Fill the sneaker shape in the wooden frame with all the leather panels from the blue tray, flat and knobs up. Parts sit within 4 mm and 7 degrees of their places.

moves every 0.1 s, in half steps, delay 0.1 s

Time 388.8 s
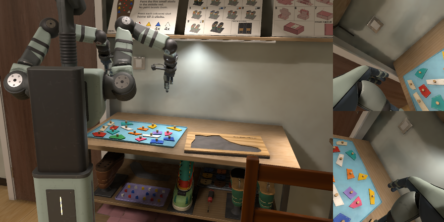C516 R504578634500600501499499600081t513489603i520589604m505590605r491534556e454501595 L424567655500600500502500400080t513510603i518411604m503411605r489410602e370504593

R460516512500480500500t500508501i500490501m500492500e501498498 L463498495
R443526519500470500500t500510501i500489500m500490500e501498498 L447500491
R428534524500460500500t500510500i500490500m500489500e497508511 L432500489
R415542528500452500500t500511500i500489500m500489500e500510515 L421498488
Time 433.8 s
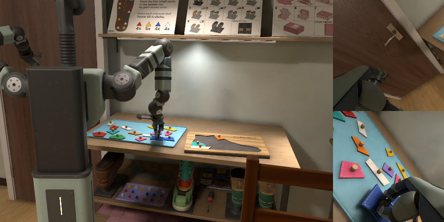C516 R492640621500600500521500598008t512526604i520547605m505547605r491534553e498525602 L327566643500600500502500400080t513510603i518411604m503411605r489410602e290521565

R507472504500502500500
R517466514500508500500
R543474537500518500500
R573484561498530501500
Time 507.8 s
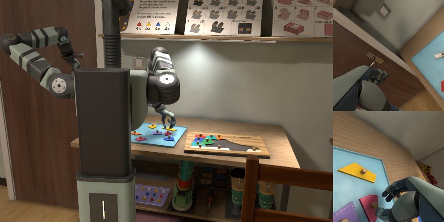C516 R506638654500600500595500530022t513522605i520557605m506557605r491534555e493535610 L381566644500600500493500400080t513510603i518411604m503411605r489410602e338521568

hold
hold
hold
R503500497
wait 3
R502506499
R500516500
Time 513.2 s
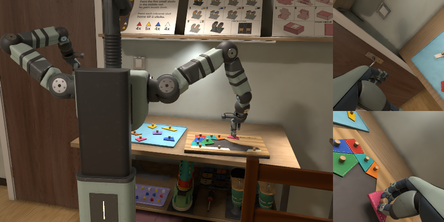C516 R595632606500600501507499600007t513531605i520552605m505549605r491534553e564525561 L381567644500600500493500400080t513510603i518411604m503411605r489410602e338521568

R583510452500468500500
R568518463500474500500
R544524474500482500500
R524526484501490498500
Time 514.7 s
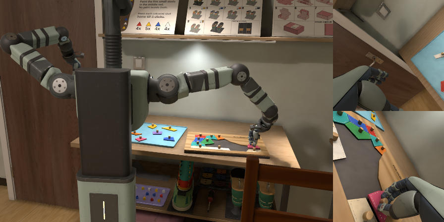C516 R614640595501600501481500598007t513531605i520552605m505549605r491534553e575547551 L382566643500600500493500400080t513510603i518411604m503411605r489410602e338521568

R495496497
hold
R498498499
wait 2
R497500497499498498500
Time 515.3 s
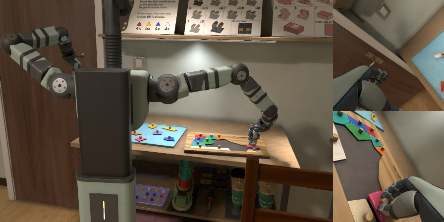C516 R613640595501600501481499598007t513531605i520552605m505549605r491534553e575546551 L382566643500600500493500400080t513510603i518411604m503411605r489410602e338521568

R497504497
R498506499499500498500
R499506498
R501504498
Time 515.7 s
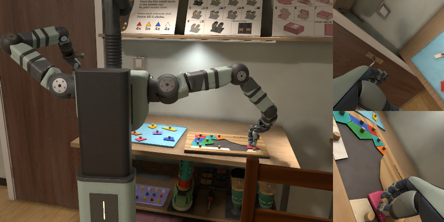C516 R613641595502600500480500598007t513531605i520552605m505549605r491534553e575547552 L382566643500600500493500400080t513510603i518411604m503411605r489410602e338521568

R503504497500502500500
R504502499
R504500499
hold
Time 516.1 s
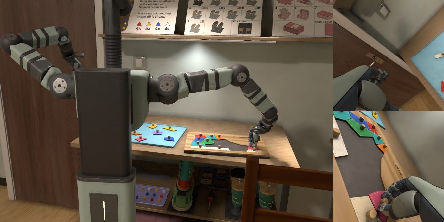C516 R614642595502600500481500598007t513531605i520552605m505549605r491534553e575548551 L382566643500600500493500400080t513510603i518411604m503411605r489410602e338521568

R499498498500502500500
hold
hold
R498498499t500501499i500499500m500499500
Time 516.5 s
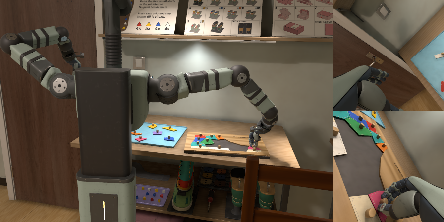C516 R615642595502600500482500598007t513531605i520552605m505549605r491534553e575548551 L382566643500600500493500400080t513510603i518411604m503411605r489410602e338521568

Rt500501500i500499500m500499500
R498500499t500499500i500501500m500501500
R498498499
R498492499t500499500i500502500m500502500
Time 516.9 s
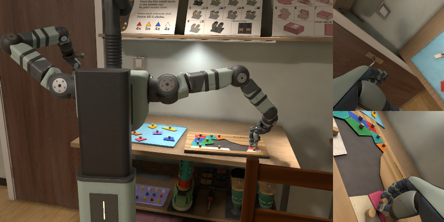C516 R615642595502600500482500598008t513530605i520552605m505549605r491534553e575548551 L382566643500600500493500400080t513510603i518411604m503411605r489410602e338521568

R498482499t500498500i500502500m500502500
R494470500t500495500i500505500m500505500
R485464505t500492500i500506500m500506500r500500501
R464470513i500504500r500500502
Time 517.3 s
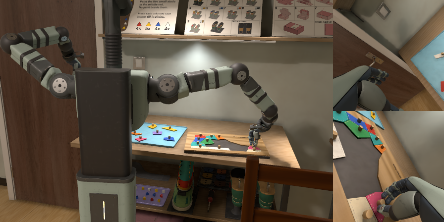C516 R614639595502600500482500598013t513528605i520555605m505552605r491534553e575545552 L382566643500600500493500400080t513510603i518411604m503411605r489410602e338521568

R444480523t500496499m500502500
R423490534i500499500e476450530
R404496542i500498500
R393496545
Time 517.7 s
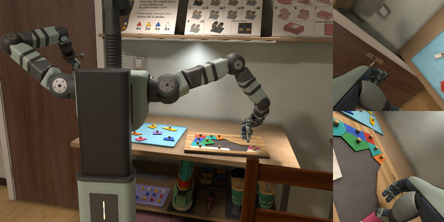C516 R606635599502600500482500598023t513522605i520559605m505557605r491534555e570535557 L382566643500600500493500400080t513510603i518411604m503411605r489410602e338521568

R387496547
R385498548
R385498548500502500500
R387498549e467478537
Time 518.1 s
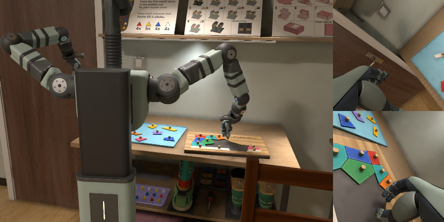C516 R579635611502600500483500598023t513521604i520557605m505557605r491534555e563526567 L382566643500600500493500400080t513510603i518411604m503411605r489410602e338521568

R387498549
R387498549499500502500
R387496549
R389498548
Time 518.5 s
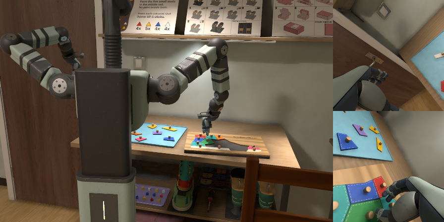C516 R555635623501600500484500599023t513521604i520557605m505557605r491534555e555522576 L382566643500600500493500400080t513510603i518411604m503411605r489410602e338521568

R389498548
R389498548500502500500
R389498548
R389500548
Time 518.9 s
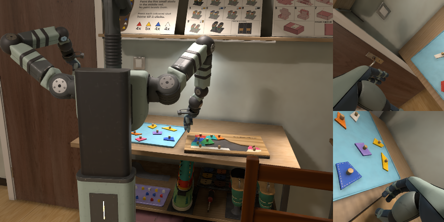C516 R530635635501600500484500599023t513521604i520557605m505557605r491534555e542520589 L382566643500600500493500400080t513510603i518411604m503411605r489410602e338521568

R389500548
R389498548
R390498550500502500500
R390498550
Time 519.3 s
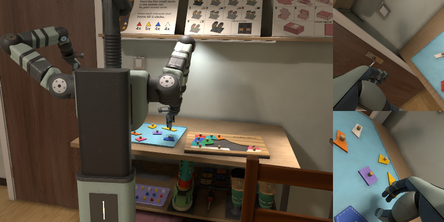C516 R505635646501600500484500599023t513521604i520557605m505557605r491534555e522520601 L381566644500600500493500400080t513510603i518411604m503411605r489410602e338521568

R392498550
R396498549
R397500546
R403500544
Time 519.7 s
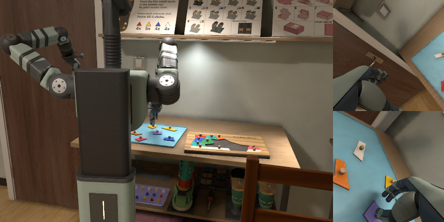C516 R481635658500600499485501599023t513521604i520557605m505557605r491534555e502524605 L381566643500600500493500400080t513510603i518411604m503411605r489410602e338521568

R408498541502502499500e445536513
R416498538e465540515
R423498536e480544517
R434498531501500502500e481544514
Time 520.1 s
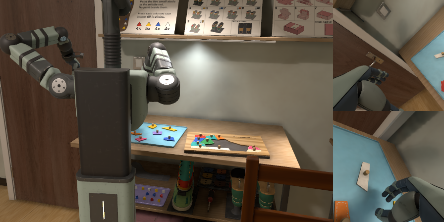C516 R460635667501600500486500599023t513521604i520557605m505557605r491534555e490531608 L381566643500600500493500400080t513510603i518411604m503411605r489410602e338521568

R443498526e480540510
R452500521e485540511
R463502516e488538510
R476508510e490534507
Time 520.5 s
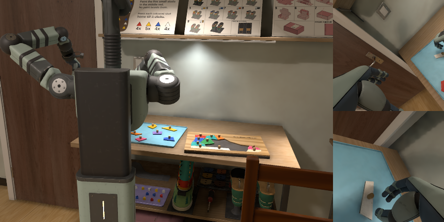C516 R447635674500600500486500599023t513521604i520557605m505557605r491534555e486539611 L381566643500600500493500400080t513510603i518411604m503411605r489410602e338521568

R483512507e493528504
R490512503
R498510499
hold
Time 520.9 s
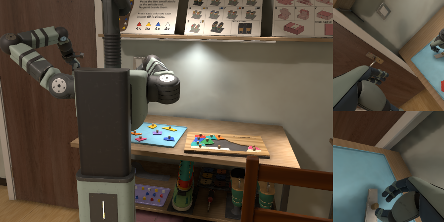C516 R442637676500600500486500599023t513521604i520557605m505557605r491534555e485545612 L381566643500600500493500400080t513510603i518411604m503411605r489410602e338521568

hold
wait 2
R504498499
R506498498
R506500498
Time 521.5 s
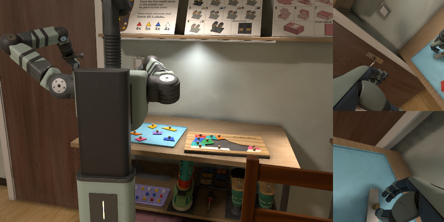C516 R442638676500600500486500599023t513521604i520557605m505557605r491534555e484545612 L381566643500600500493500400080t513510603i518411604m503411605r489410602e338521568

hold
R503498497
hold
R501498498
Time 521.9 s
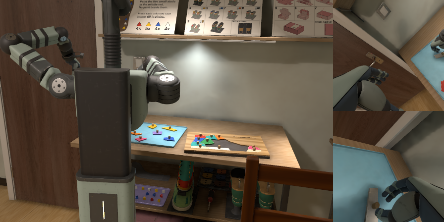C516 R443638676500600500486500599023t513521604i520557605m505557605r491534555e485545612 L381566643500600500493500400080t513510603i518411604m503411605r489410602e338521568

R501504498
R501512498
R501520496e502524506
R501524496e507532508
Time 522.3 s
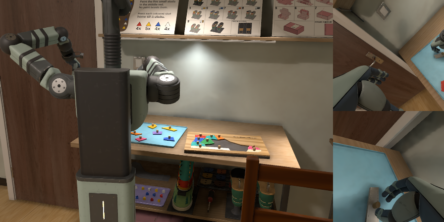C516 R443639676500600500486500599023t513521604i520557605m505557605r491534555e485546612 L381566643500600500493500400080t513510603i518411604m503411605r489410602e338521568

R504522499e506528506
R504516499
hold
R501500498
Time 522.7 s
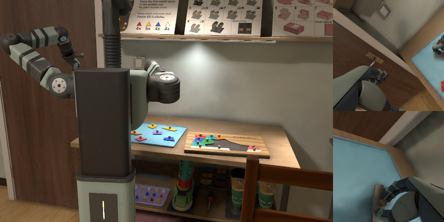C516 R443644676500600500486500599023t513521604i520557605m505557605r491534555e486551613 L381566644500600500493500400080t513510603i518411604m503411605r489410602e338521568

Rm500499500
Rt500503500i500496500m500495500
Rt500504500
Ri500496500m500495500
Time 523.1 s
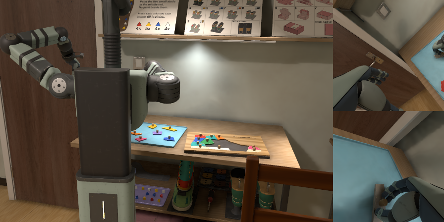C516 R443645676500600500486500599019t513523604i520555605m505554605r491534555e486551613 L381566643500600500493500400080t513510603i518411604m503411605r489410602e338521568

Rt500503500i500495500m500495500
Rt500503500m500495500
Rt500503500i500495500m500495500
Rt500503500i499495500m500494500
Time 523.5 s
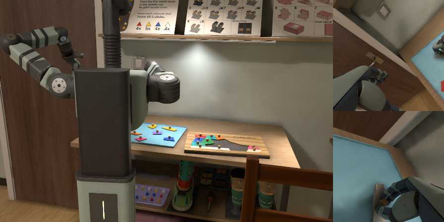C516 R443645676500600500486500599010t513527604i520550605m505548606r491534555e486551613 L381566643500600500493500400080t513510603i518411604m503411605r489410602e338521568

Rt500504500i499495500m500494500
Rt500501500i499499500m500499499
Rr500500499
R501494498i500500499
R501488498t500502499
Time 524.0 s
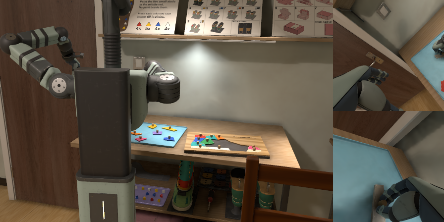C516 R443644676500600500486500599008t513527605i520548606m505546606r491534555e486551613 L381566643500600500493500400080t513510603i518411604m503411605r489410602e338521568

R501476498
R501468498
R503476497
hold
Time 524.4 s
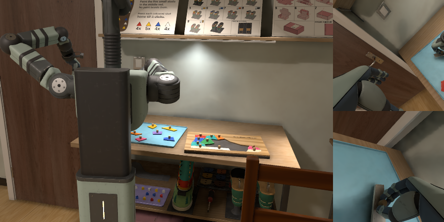C516 R443640676500600500486500599008t513527604i520548605m505546605r491534554e486548613 L381566643500600500493500400080t513510603i518411604m503411605r489410602e338521568

R501498498
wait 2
R501498498
R501496498
R501488498
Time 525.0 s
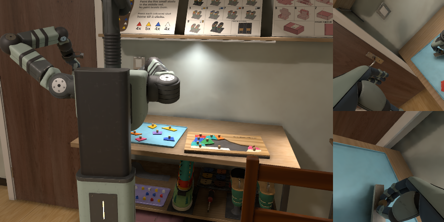C516 R443639676500600500486500599008t513527604i520548605m505546605r491534554e487547613 L381566643500600500493500400080t513510603i518411604m503411605r489410602e338521568

R503480497
R509470495
R519468488500498500500
R539476478500494500500
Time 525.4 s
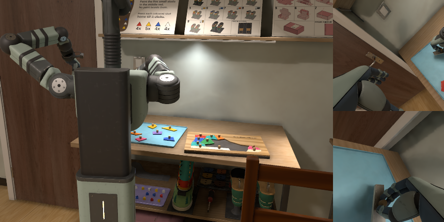C516 R444635675500600500486500599008t513527604i520548605m505546605r491534554e488544612 L381566643500600500493500400080t513510603i518411604m503411605r489410602e338521568

R561486467500492500500
R580492455500490500500
R592496447501488502500
R600498442499488502500e602472484
